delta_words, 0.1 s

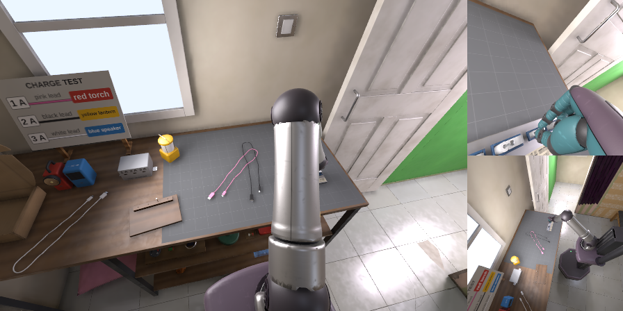R 339 749 595, 3 100 6, 57 -7 82, 0, tips 15 39 124, 16 54 125, 6 44 72, -10 41 64, -21 40 58. Base. Camera 809, 0 74 68, 100 0 0

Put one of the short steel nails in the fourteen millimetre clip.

R down 4t500502500i500498500m500500500r500500500l500500500
